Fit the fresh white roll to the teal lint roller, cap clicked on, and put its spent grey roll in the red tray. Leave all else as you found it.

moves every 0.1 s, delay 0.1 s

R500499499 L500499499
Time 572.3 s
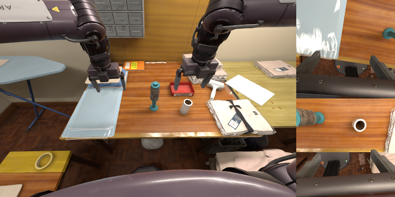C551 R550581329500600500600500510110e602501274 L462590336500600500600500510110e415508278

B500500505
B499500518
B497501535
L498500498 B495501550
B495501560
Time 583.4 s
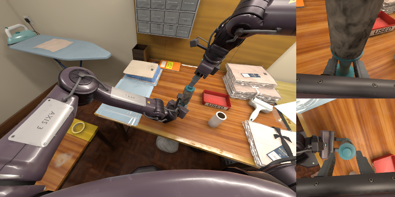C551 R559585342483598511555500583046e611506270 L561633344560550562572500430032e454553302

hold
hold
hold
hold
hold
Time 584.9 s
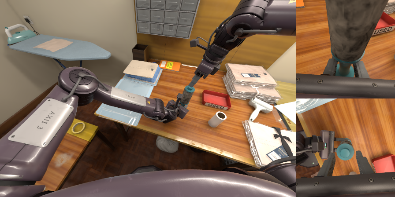C551 R559585342483598511555500583046e611506270 L561633344560550562572500430032e454553302

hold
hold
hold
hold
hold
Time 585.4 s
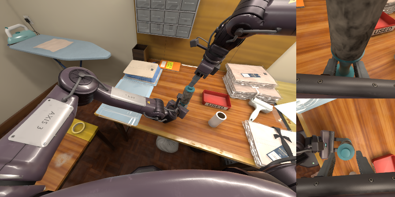C551 R559585342483598511555500583046e611506270 L561633344560550562572500430032e454553302

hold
R499504499 L498499498500500500468
R499509499 L497499497500501500500
R499513499
R499515499
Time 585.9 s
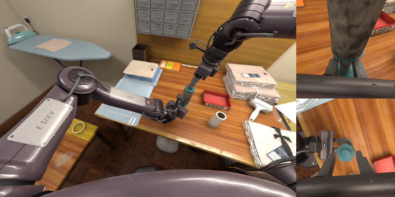C551 R559588342483598511555500583046e611507270 L561633344561550562571500430024e454553302

R499514498
R499511498
R499506498
hold
hold
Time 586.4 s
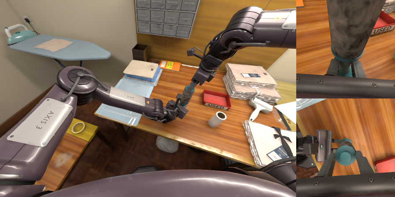C551 R559594342483598511555500583046e612509272 L561633344561550562571500430023e453553302

R499499499501500500460
R499499499501500500460
R499499499500500500460
R499499499500500500460
R499499499500500500471
L499499499
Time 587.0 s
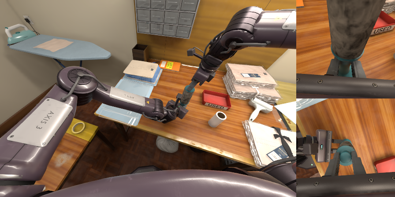C551 R559594342483598512555500583025e612509272 L561633344561550562571500430023e454553302

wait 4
R499498498
R499496498
R499494499
R499492499
R499491499
R499490499
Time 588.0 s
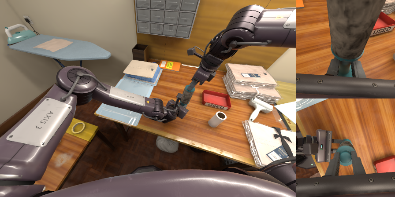C551 R559593342483598512555500583025e612509271 L561632344561550562571500430023e453553302

R499489499
R500491498
R500495498
R499497499
R499498499
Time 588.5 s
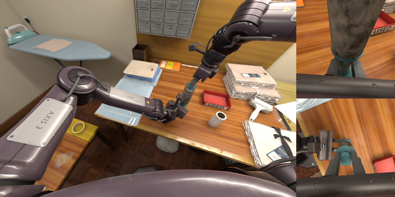C551 R559589342482598512555500583024e612508270 L561633344561550562571500430023e454553302

hold
hold
R500491497500500500509 L499499499500500500509
R501484494
R506488480
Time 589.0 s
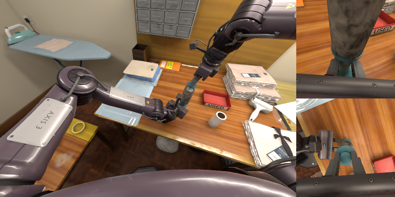C551 R559587342482598512555500583024e612507270 L561633344561550562571500430023e454553302

R513498466
R517513459
R518526458
R516535460
R514538464499500499500e520531479
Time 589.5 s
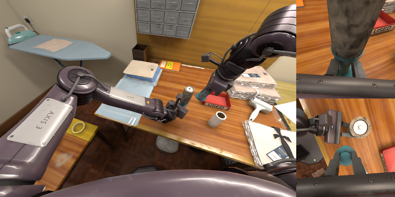C551 R567592323482598512556500583025e623516257 L561633344561550562571500430024e453553303

R511541469e514524481
R509544474500500499509e510521485 L499499499500500500509
R506548481e507519493
R505551487e505519501
R503554492e505529508
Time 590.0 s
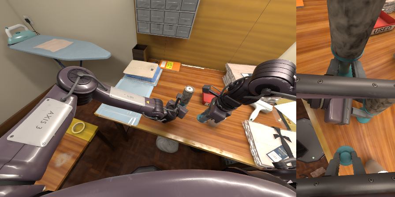C551 R572617310483598512555500583025e632532248 L561633344561550562571500430024e453553303

R501553497e506545509
R500549498e505553505 L499499499
R500541498e503550498
R500528497e500537496
R500515498500500500513e499520498
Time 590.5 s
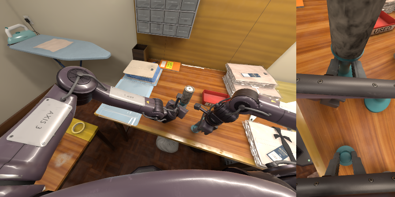C551 R572644309483598511555500583025e634554250 L560632344561550562571500430024e453553302

R500506499e499511499
R499501499e499504501
Re500502500
hold
hold
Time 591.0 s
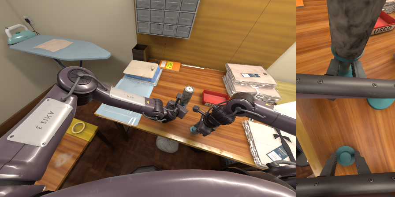C551 R572647309482598511555500583038e634559250 L561633344561550562571500430024e453553303

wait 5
L499498499
hold
hold
hold
R500491499500501500523
R500481499
R500468499
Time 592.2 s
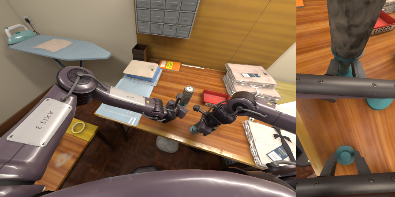C551 R572644309482598511556501583038e634557250 L560633344561550562571500430024e453553303

R499457498
R499450499
R498448500
R497449505
R495451510
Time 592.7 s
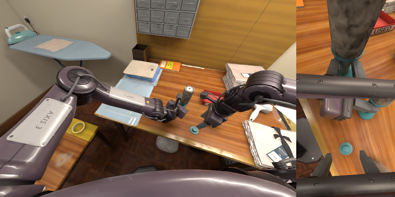C551 R572620310483598512556500583061e632534249 L561632344561550562571500430024e453553303

R492453517500500500500
R490456523 L499499499
R486461529
R484464533
R483467536
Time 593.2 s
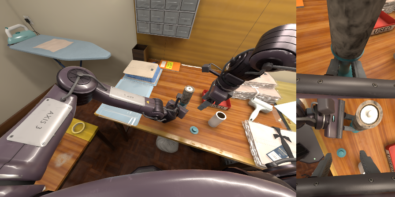C551 R568598320483598511556500583061e625518254 L560633344561550562571500430024e453553303

R482472537
R483486536
R485500532
R491510520
R497515507
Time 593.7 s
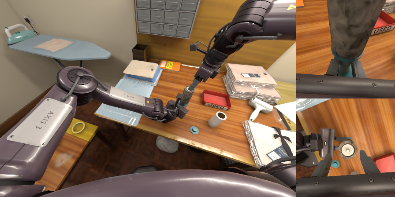C551 R559588341483598511556500583061e610504268 L561633344561550562571500430024e454553302

R500517499
R500519497
R499525498
R499531499500500500487
R499527499
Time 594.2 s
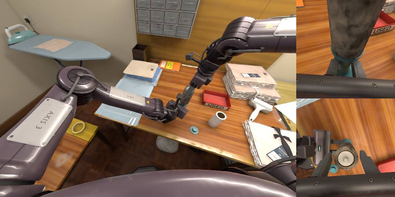C551 R558599342483598511556500583061e610507273 L561632344561550562571500430024e453553303

R500520499
R500510498
hold
hold
hold
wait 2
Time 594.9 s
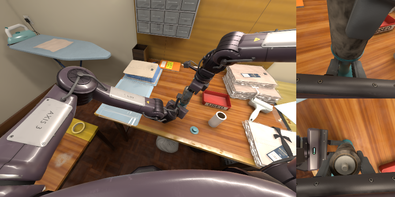C551 R559608342483598511556500583049e611510276 L561633344561550562571500430024e454553302

R499493499
R499485499
R498473499
R499465498
R499460498
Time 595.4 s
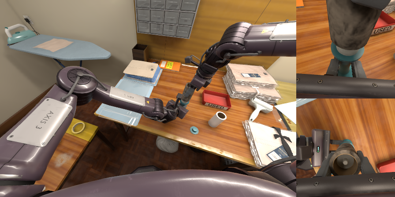C551 R558600342483598512556500583049e610508273 L561632344561550562571500430024e453553302

R499460499
R499461499
R499463499
R499472499
R499482498
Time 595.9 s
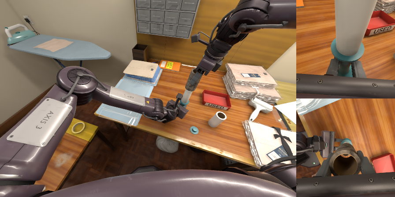C551 R558581342483598512556500583049e608502267 L561632344561550562571500430024e453553302

R500490498
hold
hold
hold
R501492500
R506487501e500501502
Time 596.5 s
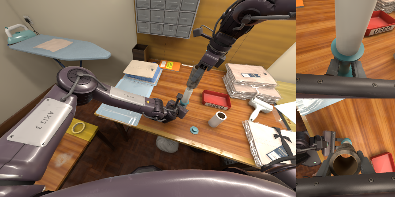C551 R559576342483598511556500583049e607500265 L561633344561550562571500430024e453553302

R520498505e508509504
R535515509e511514505
R542525511
R543528512
R541528511501499499500
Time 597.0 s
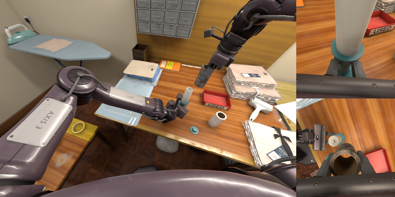C551 R570578345482598511556500583049e611504266 L561632344561550562571500430024e454553303

R541529511
R541529511
R542528512
R542528512
R542528511
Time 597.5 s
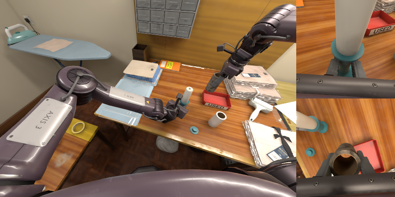C551 R594594352483598511555500583049e615511269 L561632344561550562571500430024e453553302

R542528511
R540529511
R535533509
R527535507
R515529503
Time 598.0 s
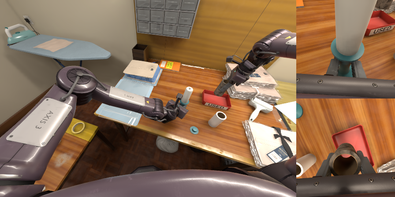C551 R619613360483598511555500583049e615520278 L560632344561550562571500430024e453553302

R505520500
R499509499
hold
hold
hold
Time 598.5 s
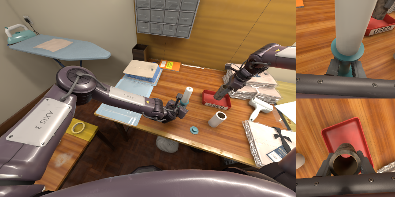C551 R623623361483598512555499583049e616525281 L560632344561550562571500430024e453553302

R500505499
R499513499
R499520498
R499523498
R499518499
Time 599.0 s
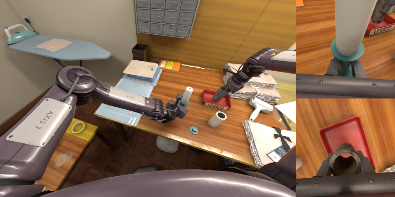C551 R623629361483598512555500583049e616528282 L560632344561550562571500430024e453553302

R499510499500500500512
hold
R499499498
hold
hold
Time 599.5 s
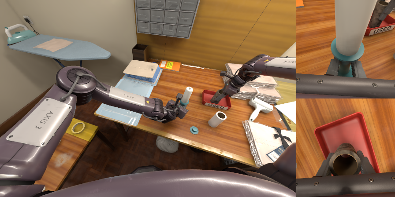C551 R623635361483598511555500583049e616531284 L560632344561550562571500430024e453553302

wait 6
R499498498
hold
hold
hold
R499490499
R499480499
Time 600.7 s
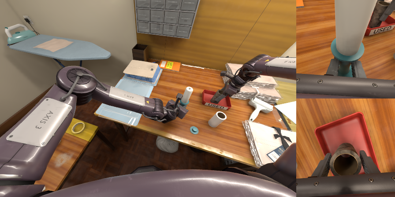C551 R623635361483598511555500583061e616531284 L560632344561550562571500430024e453553302

R498465498
R497455494
R491459480
R484471464
R481484455e519493460
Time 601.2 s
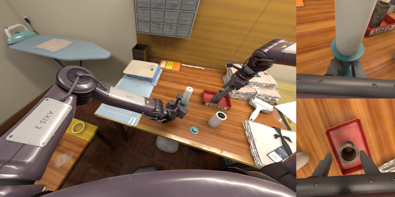C551 R621617357483598512555499583061e617522276 L560632343561550562571500430024e453553302

R479493451e520501458
R477498451e518507459
R477499453e511502462
R478501454e506497465
R479504455e503496468
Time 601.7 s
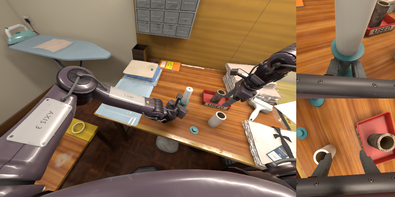C551 R609613333483598512555499583061e627522252 L560632344561550562571500430024e453553303

R485510468e504504480
R493515484e505510495
R498512495
R499505499500500501500
R499499499
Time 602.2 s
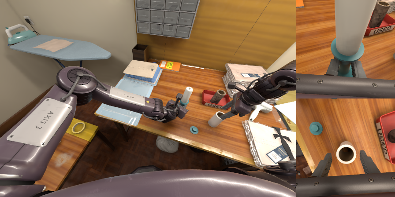C551 R603619320483598512555500583061e629523242 L560633344561550562571500430024e453553303

hold
hold
hold
hold
R500500500
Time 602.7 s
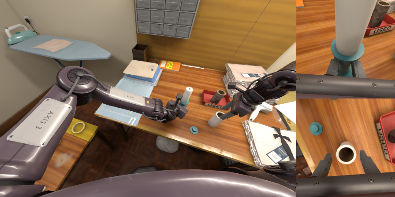C551 R603619320482598512555500583061e629523242 L560633344561550562571500430024e453553303

hold
hold
R499503498
R499509498
R499517498500501499500
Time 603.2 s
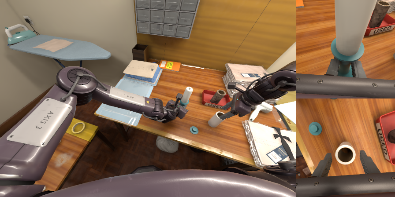C551 R603620320482598512555500583061e629523242 L560633344561550562571500430024e453553303

R499522498499501499487
R499518498
R500512498
R500505498
hold
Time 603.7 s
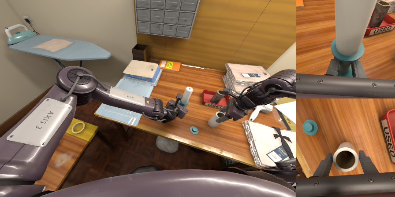C551 R603629319483598511556500583050e631528245 L560633344561550562571500430024e453553302

R499500498
hold
hold
hold
R499491498
R499480498
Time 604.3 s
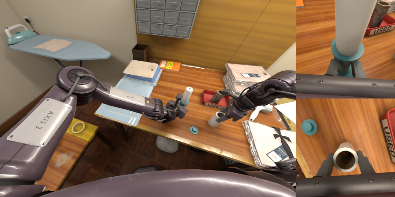C551 R603629319483598511556500583049e631528245 L560633344561550562571500430024e453553303

R498464499
R497452500
R493446501e492481492
R488446504e491480497
R482449507
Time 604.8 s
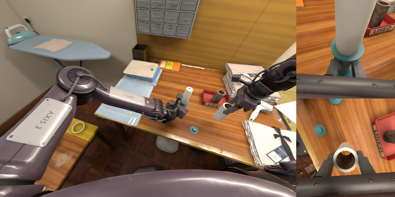C551 R602606320483598512556500583049e628520240 L560632344561550562571500430024e453553303

R477452510
R471456513
R466460515
R461464518
R458468519501499501500
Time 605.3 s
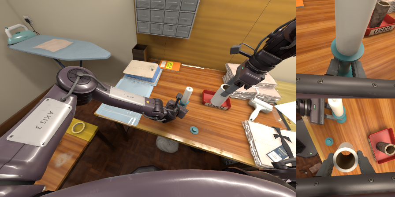C551 R587582328484598511556500583049e621509246 L560633344561550562571500430024e453553303

R456471520
R456473520
R456476520e476486528
R459481518e480494530
R472496512e491504525
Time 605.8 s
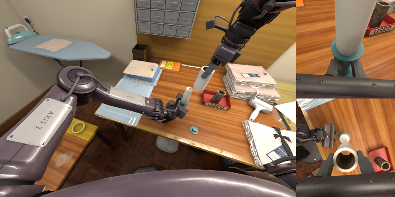C551 R566569338483598511556500583049e608498259 L561632344561550562571500430024e453553303

R488509505e501508516
R497509500
hold
hold
hold
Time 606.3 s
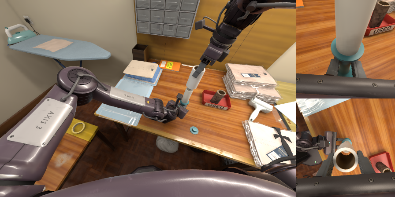C551 R558570342483598511556500583049e607500265 L561633344561550562571500430024e453553302

hold
hold
R500506499
R500512499
R500514499
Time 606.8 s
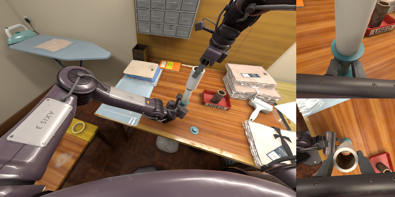C551 R558571342483598512555500583049e607500266 L561633344561550562571500430024e454553302

R499514499
R499515499
R499517499
R499523499
R499529499
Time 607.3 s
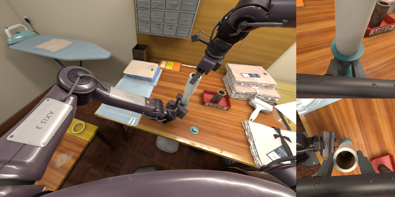C551 R558581342483598512556500583049e609503268 L561633344561550562571500430024e454553302

R499533499
R499535498
R499535498
R499533498
R499526499
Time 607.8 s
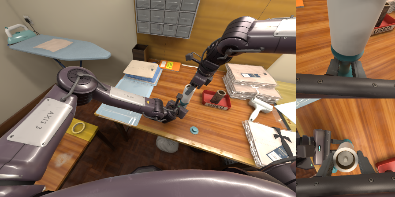C551 R558601342483598511556500583049e611509273 L561633344561550562571500430024e453553302

R500519499
R500511499
hold
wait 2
R499499499500500500512
hold
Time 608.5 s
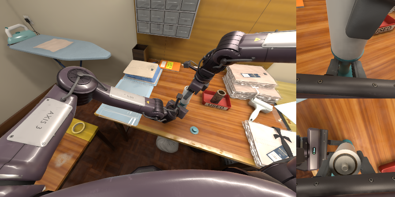C551 R559608342483598511556500583049e612512276 L561633344561550562571500430024e454553302

hold
hold
hold
hold
R499494499
R499487499
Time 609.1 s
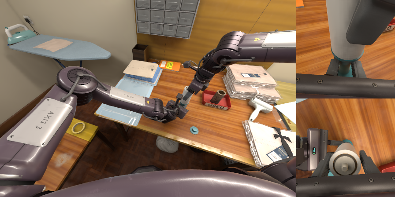C551 R558608342483598511556500583061e612512276 L561633344561550562571500430024e453553302

R499474498
R500460498
R503457490
R508467476
R514486464500500500485
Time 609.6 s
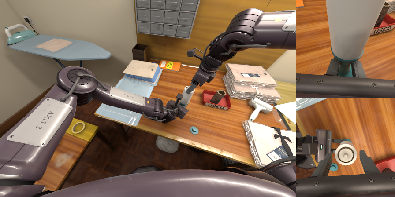C551 R559592341482598512556500583061e612507269 L561633344561550562571500430024e454553302

R518508458
R518524457
R516531459
R514536464500500499500e522538479
R512541470e514528481
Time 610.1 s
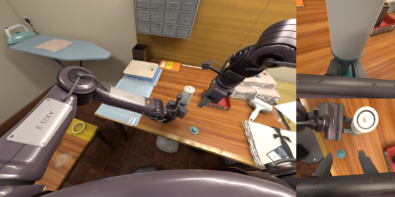C551 R568598320482598512556500583050e627522254 L561633344561550562571500430024e453553303

R508545476e510525488
R505549483e507522497
R504551490e505523504
R502550495e506535507
R500543497
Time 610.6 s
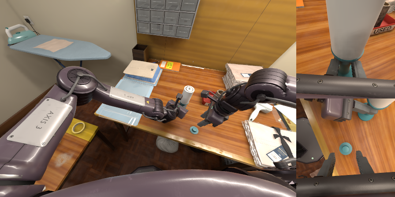C551 R572620310482598512555500583046e633536249 L560633344561550562571500430024e453553303

R500529498
R500515498
R499505498
hold
hold
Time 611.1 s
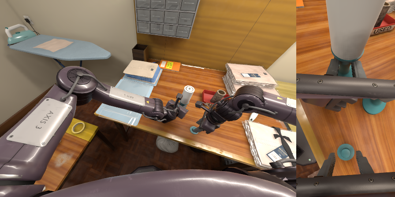C551 R572638309483598512555500583046e634548250 L560632344561550562571500430024e453553303

hold
R500503499
R500508499
R500512499
R500514499500500500460
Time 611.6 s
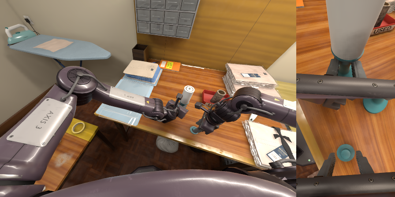C551 R572640309483598512556500583046e634550250 L561632344561550562571500430024e453553303

R499513498500500500460
R500510498500500500460
R500505498
hold
R499499499500500500461
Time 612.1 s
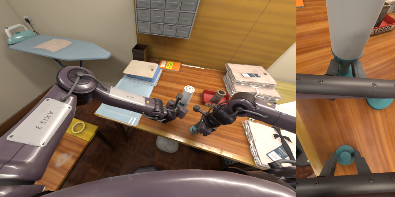C551 R572646309482598512556500583032e634556250 L561632344561550562571500430024e453553303

hold
R500499499
hold
hold
hold
R499492499 L499499499500500500490
